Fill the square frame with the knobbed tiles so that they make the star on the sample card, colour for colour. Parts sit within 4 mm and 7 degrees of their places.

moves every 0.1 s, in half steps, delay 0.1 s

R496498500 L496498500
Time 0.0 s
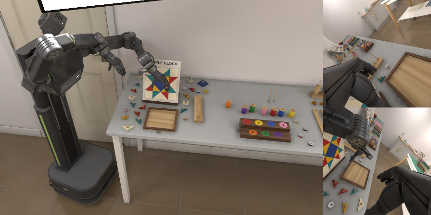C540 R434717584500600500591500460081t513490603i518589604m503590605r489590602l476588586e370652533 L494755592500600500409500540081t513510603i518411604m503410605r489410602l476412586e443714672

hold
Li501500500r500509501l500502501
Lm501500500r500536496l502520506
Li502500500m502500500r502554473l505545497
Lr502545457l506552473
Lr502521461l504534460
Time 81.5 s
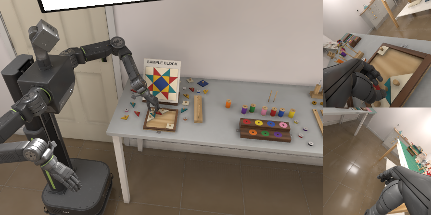C540 R401746419500600500593500464081t513490603i518589604m503590605r489590602l476588586e307719439 L482786579501600500408501540017t513476605i520446606m505446605r492466555l482468549e426711649

L447464515499538502500e470472544
L435474517500546500500e466476547
L428488519500550500500e464480548
L426494518499552502500e465492544
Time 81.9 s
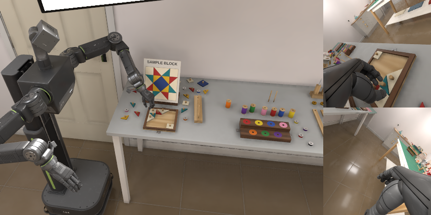C540 R401746419500600500593500464081t513490603i518589604m503590605r489590602l476588586e307719439 L473781582501600500420501559017t513476605i520446606m505446605r492466555l482467550e421707657

L426500518499552502500e462502547
L429504517499550502500e463512544
L436512516499544502500e468522537
L447520514499536502500
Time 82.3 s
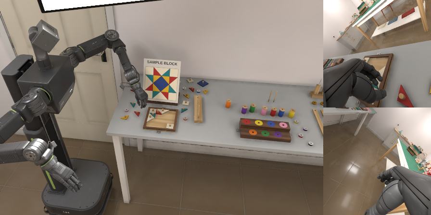C540 R401746419500600500593500464081t513490603i518589604m503590605r489590602l476588586e307720439 L462782584500600500439500579017t513476605i520446606m505446605r492466555l482467550e416708664

L464524509499524502500
L479526505499514502500
hold
hold
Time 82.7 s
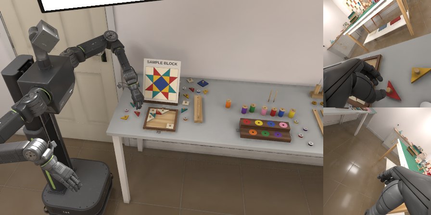C540 R401746419500600500593500464081t513490603i518589604m503590605r489590602l476588586e307720439 L457786585499600500448500585017t513476605i520446606m505446605r492466555l482467550e414711665

L497502501500502500500
hold
hold
hold
L499512502
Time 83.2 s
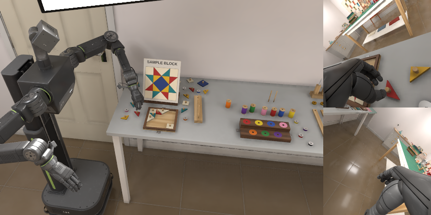C540 R401746419500600500593500464081t513490603i518589604m503590605r489590602l476588586e307720439 L457786585499600500448500586017t513476605i520446606m505446605r492466555l482467550e414711665

L499524502
L497538501499500497500
L499544502
L497540501
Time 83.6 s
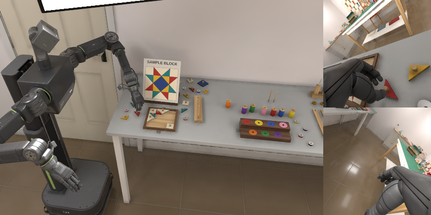C540 R401746419500600500593500464081t513490603i518589604m503590605r489590602l476588586e307720439 L457790585500600500448500586017t513476605i520446606m505446605r492466555l482467550e415713665

L497530501
L497518501
hold
hold
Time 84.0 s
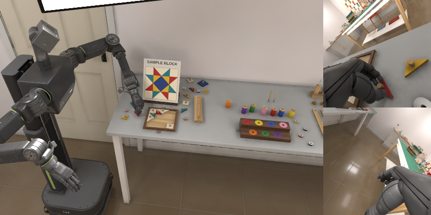C540 R401746419500600500593500464081t513490603i518589604m503590605r489590602l476588586e307720439 L457795585500600499448501586017t513476605i520446606m505446605r492466555l482467550e416716664

hold
hold
Lt500494500i500506500m500504500
hold
Li500506500m500505500
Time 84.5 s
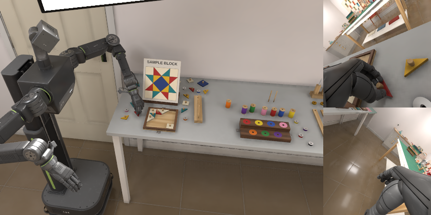C540 R401746419500600500593500464081t513490603i518589604m503590605r489590602l476588586e307720439 L457795585500600499448501586009t513471605i520451606m505450605r492466555l482467550e416716664

Lt500495500i500506500m500505500
Lt500498500i500506500m500505500
Lt500497499i499502499m500501499
Lt500492497i499503498m500502498r500500498l500500498
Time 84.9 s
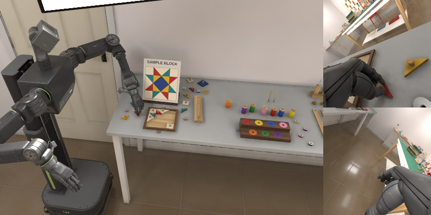C540 R401746419500600500593500464081t513490603i518589604m503590605r489590602l476588586e307720439 L457795585500600499448501586006t513471605i521455606m505452606r492466555l482467550e416716664

Lt501491497i499501498l501500498
L499498502t501490498i499504499m500504499r500500497
L499496502t501492498l501500498
L499490502m500505498r500500498
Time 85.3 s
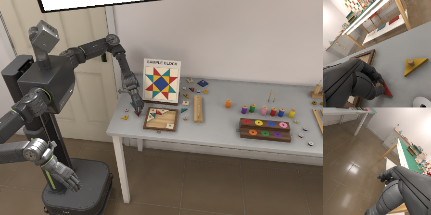C540 R401746419500600500593500464081t513490603i518589604m503590605r489590602l476588586e307720439 L457795585500600499448501586004t513469605i520453606m505451606r492466553l483467548e416715664

L497486501
L498476499i499505498m500505498r500500498l500500498
L498466499
L506450496
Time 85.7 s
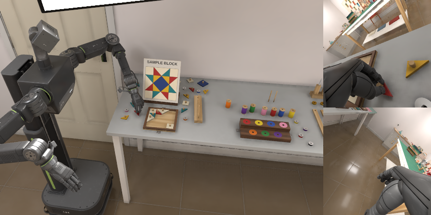C540 R401746419500600500593500464081t513490603i518589604m503590605r489590602l476588586e307720439 L457792585501600499448501586004t513469605i520454606m505451605r492466551l482467546e415714665

L515438489e505466493
L536436475500498500500i499503499r500499499l500499499e520462476
L559442459
L583454442502496501500
